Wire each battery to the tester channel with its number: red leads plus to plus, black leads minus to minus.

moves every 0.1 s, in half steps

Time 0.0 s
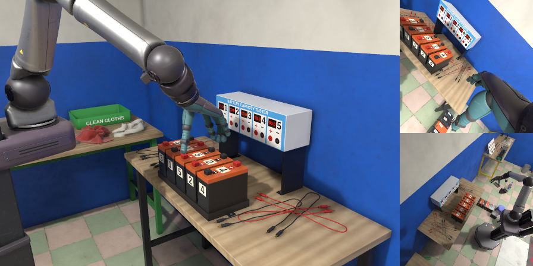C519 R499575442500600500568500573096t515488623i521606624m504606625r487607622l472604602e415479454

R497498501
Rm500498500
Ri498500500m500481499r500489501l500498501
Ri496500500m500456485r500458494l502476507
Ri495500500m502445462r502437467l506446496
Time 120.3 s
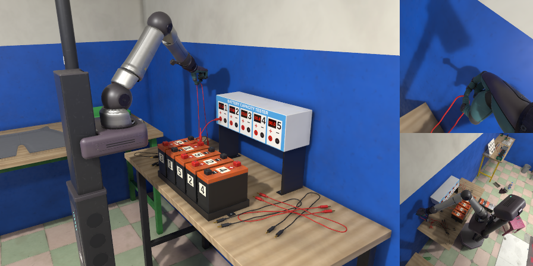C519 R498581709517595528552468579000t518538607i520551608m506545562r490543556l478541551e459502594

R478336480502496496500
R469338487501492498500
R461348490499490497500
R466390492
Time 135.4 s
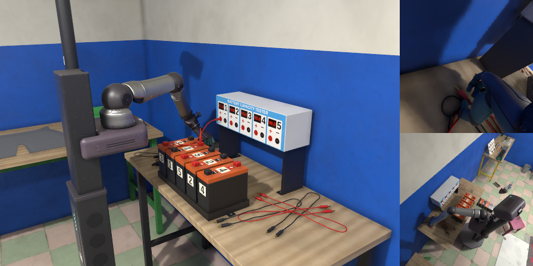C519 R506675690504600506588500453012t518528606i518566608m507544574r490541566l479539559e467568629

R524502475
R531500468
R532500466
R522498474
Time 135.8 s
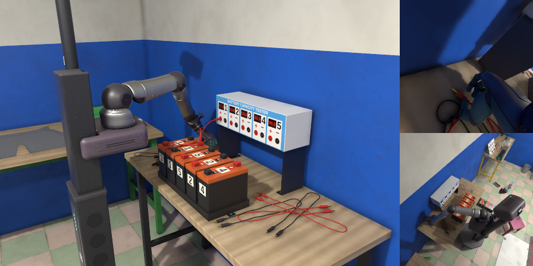C519 R510675686504600506588500453012t518528606i518566608m507544574r490541566l479539559e470567627

R513498486t499501500
R502500496
R494502504
R491504505t499501500
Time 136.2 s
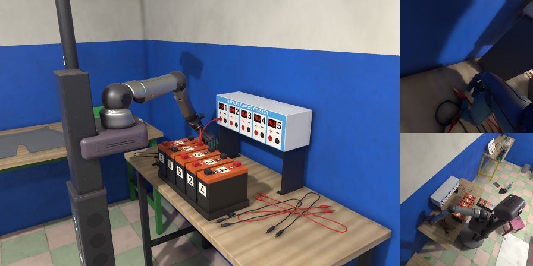C519 R511675685504600506588499453011t517529606i518566608m507544574r490541566l479539559e471567626

R492506503
hold
hold
Rt501498501
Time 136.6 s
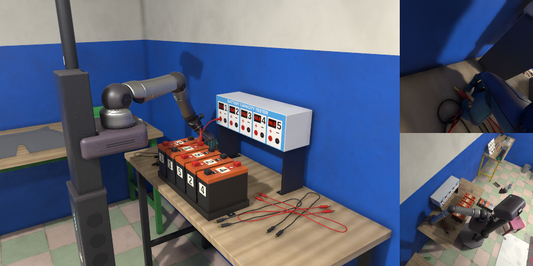C519 R511676686504600506588500453010t516530606i518566608m507544574r490541566l479539559e470568627

hold
Rt501497502
hold
Rt501503501i500495500
hold
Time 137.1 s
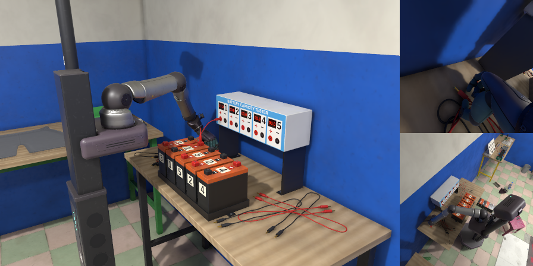C519 R511676686504600506588500453010t517530606i518566608m507544574r490541566l479539559e470568627

R499500497t501503500i501495500
Rt501502500i501495500
Rt501502500i501495500
Rt500502500i500495500
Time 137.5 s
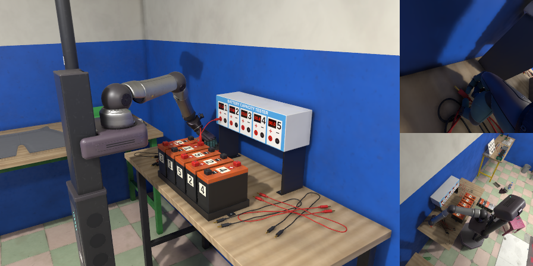C519 R510676686503600506588500453003t517533606i519558608m507544574r490541566l479539559e470567627

Rt500503500i500497500
Rt501505498i501495497r500500499
R500498496t502515492i503486491m500500497r500500497l500500498
Rt504523485i505479484
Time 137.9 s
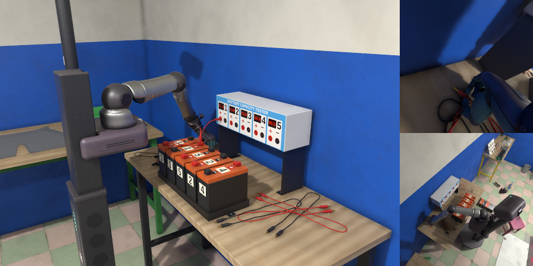C519 R510676686504600506588500453001t517534606i519556608m507544574r490541566l479539559e470567627

Rt504525484i505478483m500500497r500500497l501500497
R501500498i505478483m500500497r500500497
Rt503525484m500500497l501501498
Rt503525483i505477482m500500497r500500497l500500498
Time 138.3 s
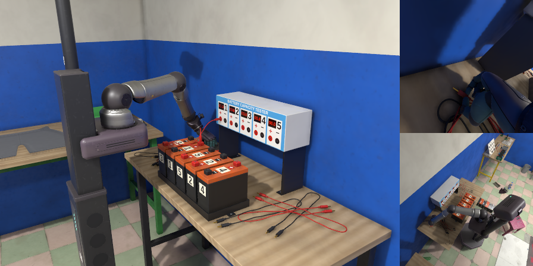C519 R510676686504600506588500453000t518535606i519555608m507544570r491540562l479539556e470567627

R499500497m500500497l500500498
Rm500500497r499500497l500500498
hold
R499498497i506476481m500500497r500501497l500501498
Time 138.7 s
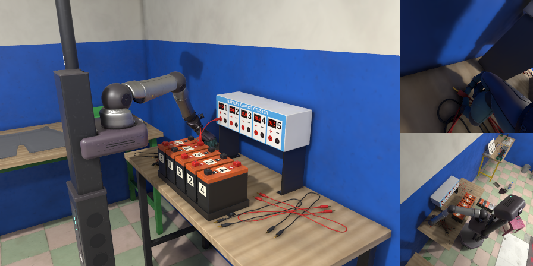C519 R510676686504600506588499453000t518536606i519556608m507544565r490540559l479540553e470567627

R499490497
R499476497
R497452497t504526482m500501499r499501499l500501499
R496426494
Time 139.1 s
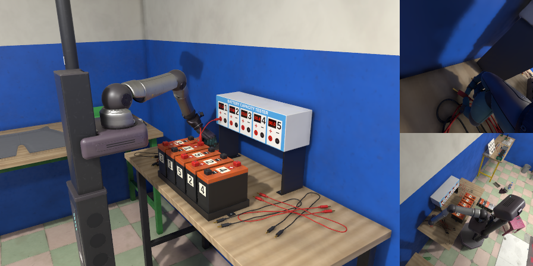C519 R510672686504600506588499453000t517536606i518556609m507545563r490542557l478541551e470565626

R487394486
R475370476i506475480r500502499
R463354465499502497500
R455348453498504495500
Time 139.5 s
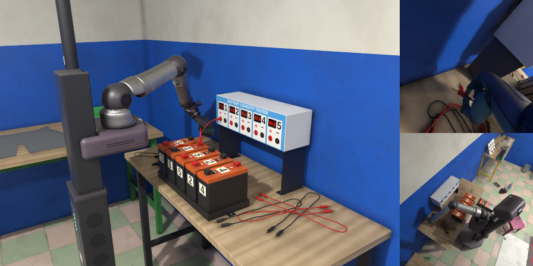C519 R507653683505600506588499452000t517536606i519556609m507545563r490543556l478542551e472549622

R452350439496506494500
R454352429495510491500e472368447
R462358415495514491500e470374442
R471364403495516491500
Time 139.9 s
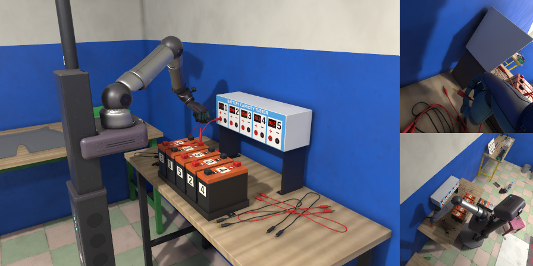C519 R500630672510599504585494448000t517536606i519556609m507545563r490543556l478542551e468527614

R484374389494520493500
R500384376496522494500
R518402364497524497500
R533418355498524499500
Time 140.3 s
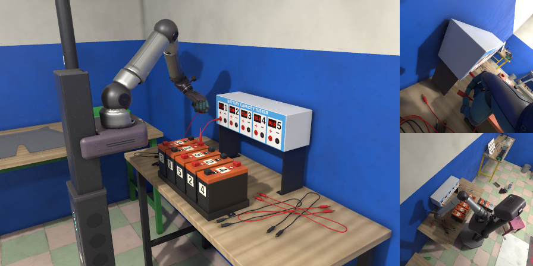C519 R500614656513599502580491440000t517536606i519556609m507545563r490543556l478542551e465510601

R549438349501524503500
R560456347504524506500
R569474347507524509500
R574488345509524510500
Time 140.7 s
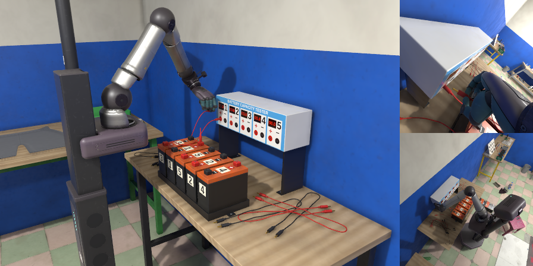C519 R511606630510599502571494429000t517536606i519556609m507545563r490543556l478542551e463500584

R578500346510522513500
R580508347510522513500
R581518350512522514500
R583524350512520512500
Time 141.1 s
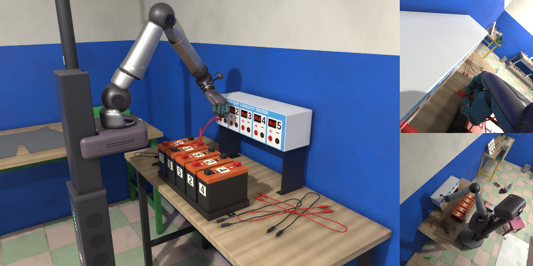C519 R523608608504600507562503421000t517536607i519556609m507545563r490543556l478542551e464497571

R580534352515520511500
R578540353515520511500
R572542361513518510500
R564542375511516509500
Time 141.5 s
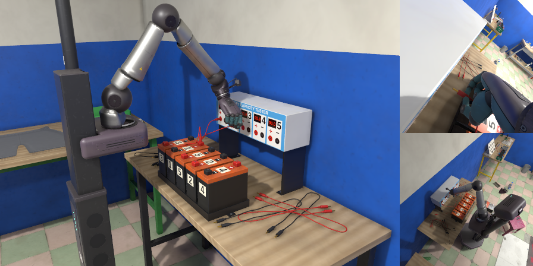C519 R536614586498599515553513416000t517536607i519556609m507545563r490543556l478542551e469498560

R554540399510514507500
R543534425507510503500
R528524455
R515514476502504501500
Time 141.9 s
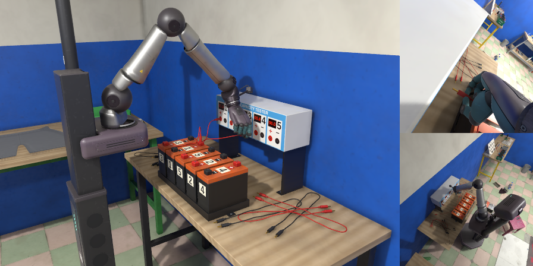C519 R543619575497598519548518414000t517536607i519556609m507545563r490543556l478542551e474502554

hold
R502502496
hold
hold
hold
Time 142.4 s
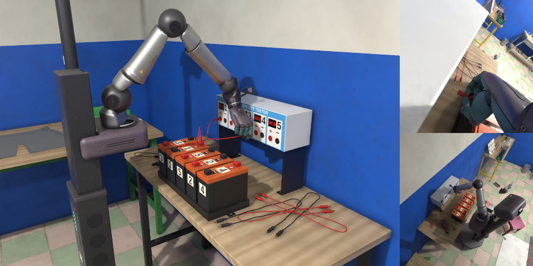C519 R543620574497598519547518414000t517536607i519556609m507545563r490543556l478542551e475503553

hold
hold
R497500501
R495500502
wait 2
R498498499
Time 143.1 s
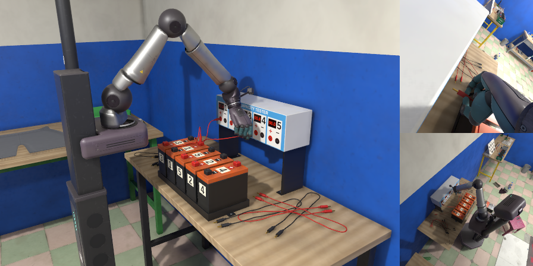C519 R543620575497598519547518414000t517536607i519556609m507545563r490543556l478542551e475503554

hold
hold
hold
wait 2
R507494503
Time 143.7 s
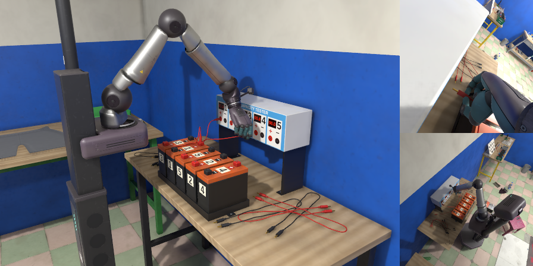C519 R543620575497598519547518414000t517536607i519556609m507545563r490543556l478542551e475503554

R516490509501498498500
R524490515501496498500
R528494516
R526498515
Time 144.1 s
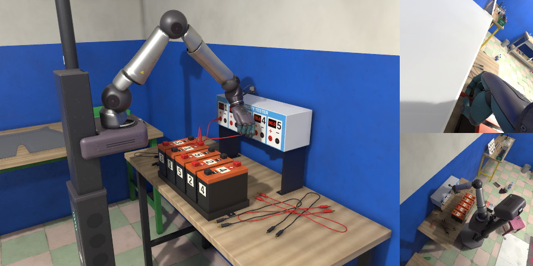C519 R546619577497598519549518415000t517536607i519556609m507545563r490543556l478542551e476504554

R523498512
R514498508
R509498504
hold
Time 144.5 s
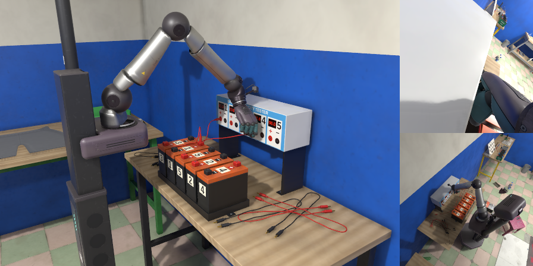C519 R549619578497598519549518415000t517536607i519556609m507545563r490543556l478542551e478506555

hold
R501498503
hold
hold
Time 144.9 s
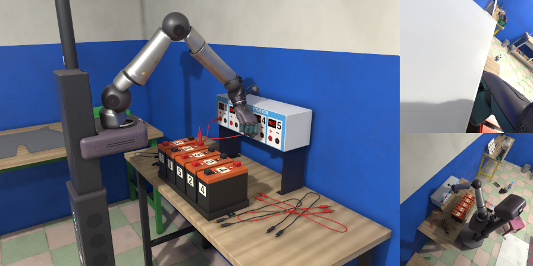C519 R549619578497598519549518415000t517536606i519556609m507545563r490543556l478542551e478506555

R494498498
R489498495
R488496493
R487496495
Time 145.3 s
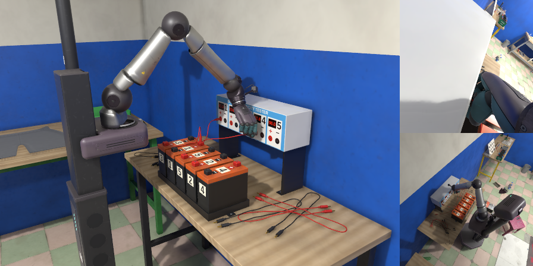C519 R548619578497598519549518415000t517536606i519556609m507545563r490543556l478542551e478505554

R493494497
R499494502
R505496504
R508498506
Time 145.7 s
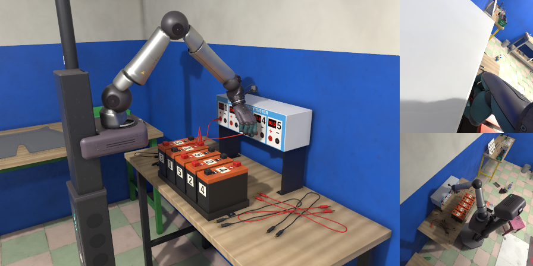C519 R548618578497598519549518415000t517536606i519556609m507545563r490543556l478542551e477505554

R507498505
Re503504508
R502498501
hold
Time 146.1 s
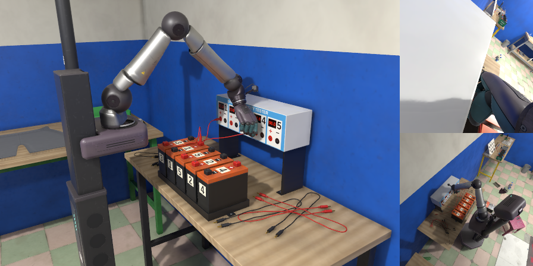C519 R549618578497598519549518415000t517536606i519556609m507545563r490543556l478542551e478505555

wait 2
R494498498
R489498495
R488500493
R491504492
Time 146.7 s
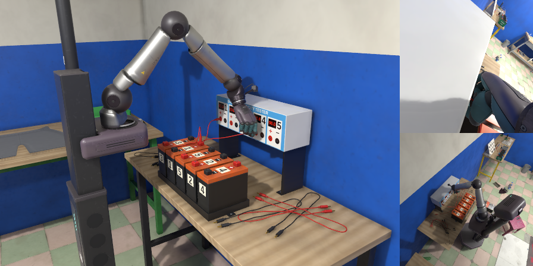C519 R549618578497598519549518415000t517536606i519556609m507545563r490543556l478542551e477505555

R496506494
R502506496
R506504500
R509502504
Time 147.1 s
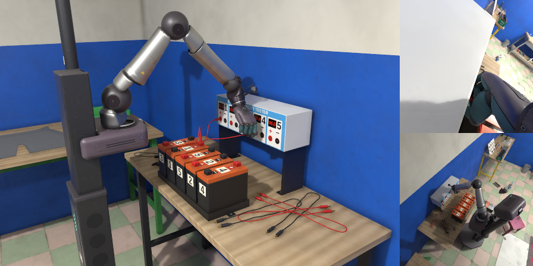C519 R548619577497598519549518415000t517536606i519556609m507545563r490543556l478542551e477505555

R507500505
R505500504
hold
hold
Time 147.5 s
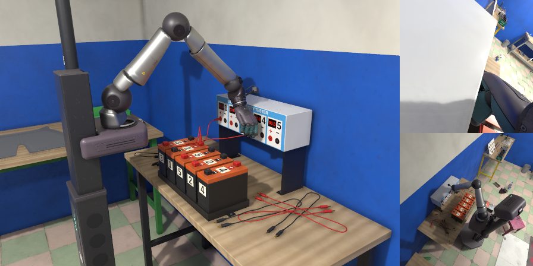C519 R549620578497598519549518415000t517536606i519556609m507545563r490543556l478542551e478506555

hold
R494498498
R489498495
R487496495
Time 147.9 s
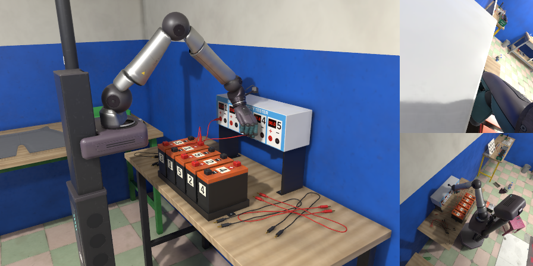C519 R549620578497598519549518415000t517536606i519556609m507545563r490543556l478542551e478506555

R486496496
R494494500
R498494504
R504496506
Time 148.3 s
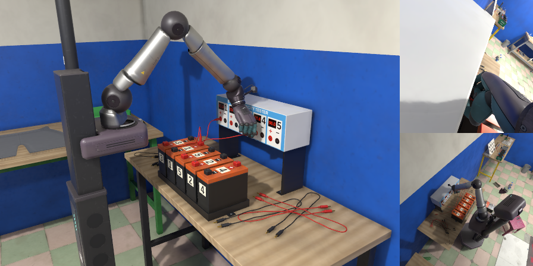C519 R548619578497598519549518415000t517536606i519556609m507545563r490543556l478542551e477505555

R506498507
R507498505
hold
R502498501
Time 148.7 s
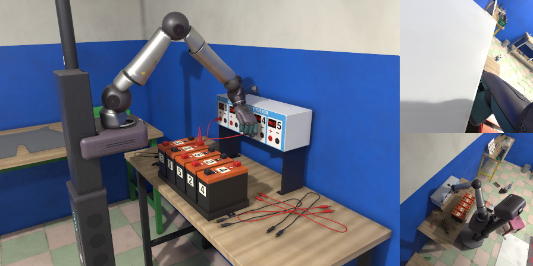C519 R549619579497598519549518415000t517536606i519556609m507545563r490543556l478542551e478505555

hold
hold
R494498498t506525482i506475478
R490498493
R489498491
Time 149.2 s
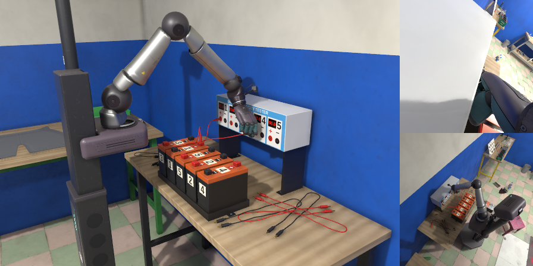C519 R549619579497598519549518415000t517536606i519556609m507545563r490543556l478542551e478505555

R491498490
R497496492
R504496495
R509496499
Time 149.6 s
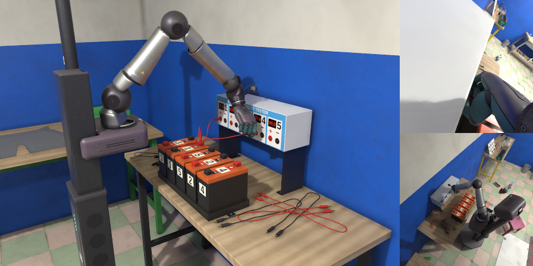C519 R548619577497598519549518415000t518536607i519556609m507545563r490543556l478542551e477505555

R510498502
R507498503
hold
R503498503
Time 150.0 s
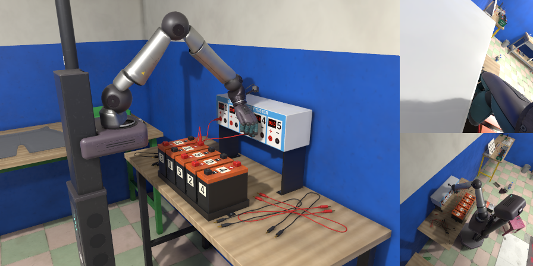C519 R549618578497598519549518415000t518536607i519556609m507545563r490543556l478542551e478505555

hold
hold
R498498499
R491498496
R479498489
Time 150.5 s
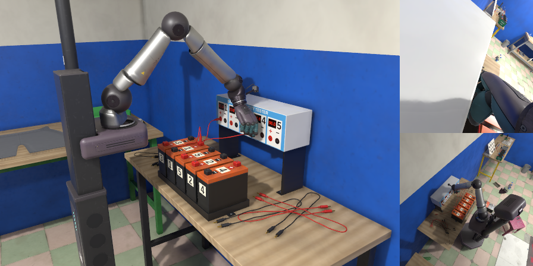C519 R549618578497598519549518415000t518536607i519556609m507545563r490543556l478542551e478505555

R467498482
R460498477
R464498478
R474500485
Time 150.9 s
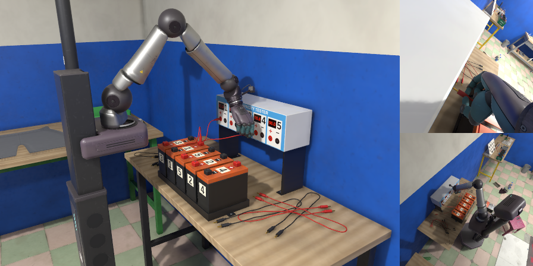C519 R544618575497598519549518415000t518536607i519555609m507545563r490543556l478542551e475503553

hold
hold
hold
hold
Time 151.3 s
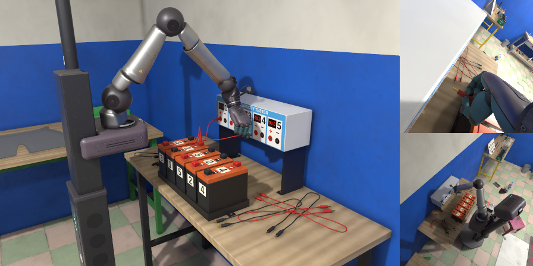C519 R543619574497598519549518415000t518536607i519555609m507545563r490543556l478542551e474502553

hold
R507494509500498500500
R516492518500496500500
R525492524500494500500
R528496521501494498500
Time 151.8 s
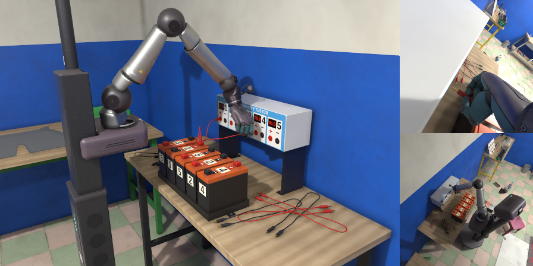C519 R545618576497598519550518415000t518536607i519555609m507545563r490543556l478542551e475503554

R527498518
R521498513
R514498508
hold
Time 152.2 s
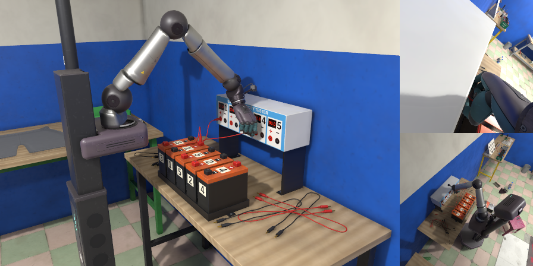C519 R549618578497598519552518416000t518536607i519555609m507545563r490543556l478542551e477504554

hold
hold
R502498501
R504498502
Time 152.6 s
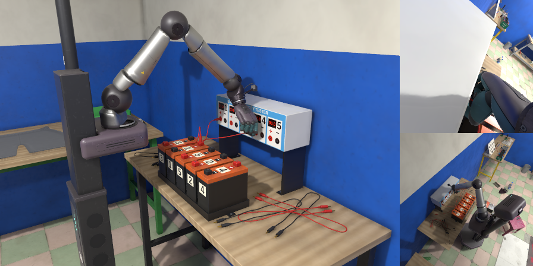C519 R549618579497598519552518416000t518536607i519556609m507545563r490543556l478542551e477505554

hold
hold
R499498502
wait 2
R507498505499500502500
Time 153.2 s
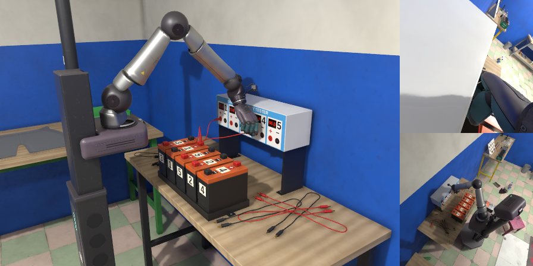C519 R549618579497598519552518416000t518536607i519556609m507545563r490543556l478542551e477505554

R513498510499504502500
R522498516499508502500
R526498520501510503500
R530498521500510504500
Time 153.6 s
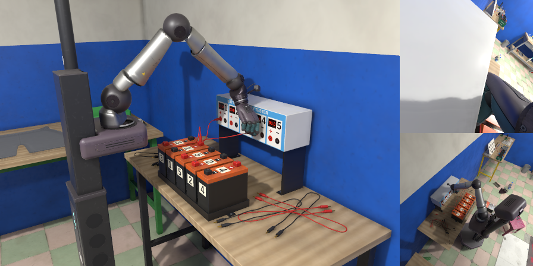C519 R551618579496598518548518414000t516536606i518556609m507545563r490543556l478542551e479507555

R531498524501508503500
Rt505525482i506475479
R521494517500502500500
hold
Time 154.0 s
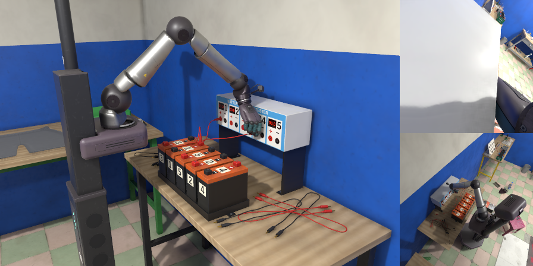C519 R554618581495598519544519412000t514537606i518556610m507545563r490543556l478542551e482509556

hold
hold
R504498506t505519488i505479485
R498500499500500500500t502507497i502492496
R497496497t500499500i500501500
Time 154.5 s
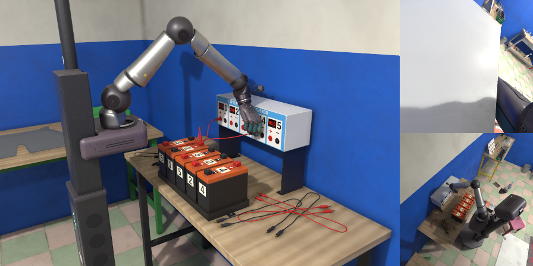C519 R554618581495598519544519412000t514537606i518556610m507545563r490543556l478542551e482509556

R495488496t500497500i500503500
R494474493t500495500i499505499
R492462488t502493500i499507498m500499505r500498504l501498502
R487456484t502497500i499504498m500499506r500499503l501497503
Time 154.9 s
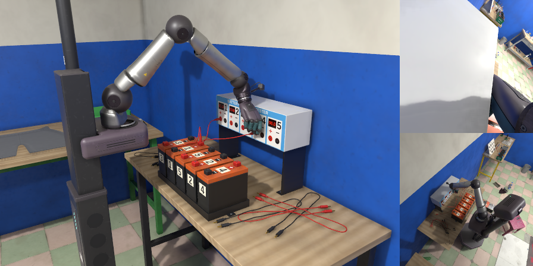C519 R553616580495598519544519412006t514532607i518562609m507545564r490543556l478541551e480508555

R487460484t503500500i500501499m500500506r500498507l500498505
R489472489m499500506r500499504
R494484493m499500505l500500502
Rm500500502r500500502l501500502
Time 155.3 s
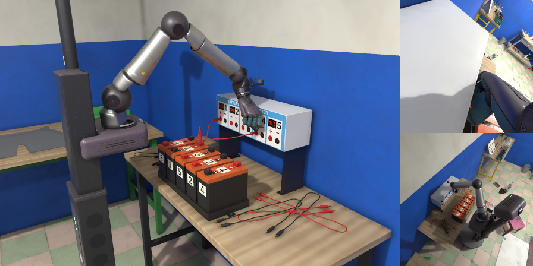C519 R552611578495598518544519412007t517532607i518563608m506544572r490541562l478539556e477505554

Rm500500502r500500502
Rr500500502
Rr500500502l500500502
R497498501t500496500i499503500
R490490509r500499501e493492512
